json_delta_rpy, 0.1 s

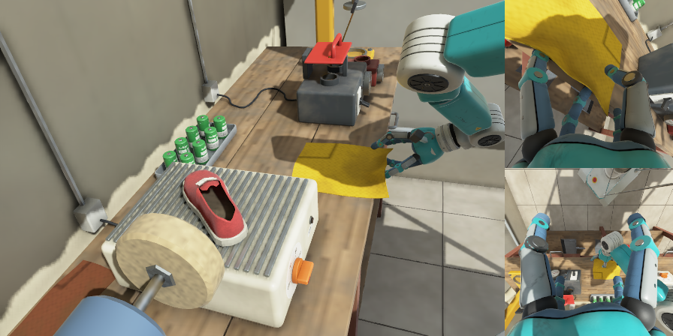R 352 50 1158, 0 0 -100, 0 100 0, 126, tips 0 -73 123, 72 0 123, 0 72 123, -72 0 123. L 476 303 833, 62 60 -50, 36 35 86, 29, tips 0 39 127, 72 0 123, 0 -4 121, -73 0 123. Camera -120 839 1394, 77 -27 -58, -41 -90 -12

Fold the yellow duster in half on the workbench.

{"left": {"grip": 0.15, "thumb": {"thumb_x": 0.0, "thumb_y": -4.4, "thumb_z": -0.1}}}
